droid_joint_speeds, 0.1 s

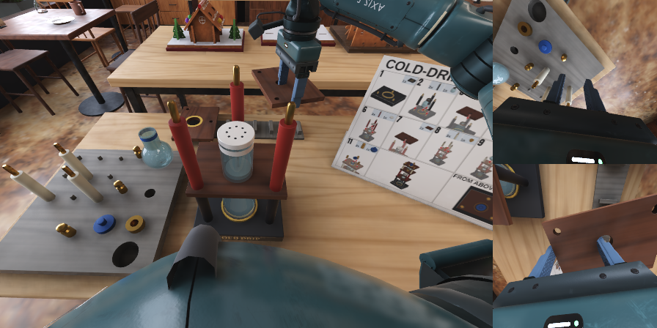R joints 98 37 -84 83 -84 102 -47, 522 -198 923, 0 1 -100, 100 6 0, 74. L joints 110 83 -89 123 103 -106 61, 330 360 926, 1 1 -100, -33 94 0, 36. Torso joints 251. Base. Head -11 49. Camera 106 -15 1176, 64 -12 -76, -19 -98 0

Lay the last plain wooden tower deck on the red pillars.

[0.46, -0.03, -0.17, 0.14, 0.42, 0.11, -0.47, 0.40, 0.00, 0.00, 0.00, 0.00, 0.00, 0.00, 0.00, 0.67, -0.001, 0.000, 0.000, 0.00, 0.00, 0.00]
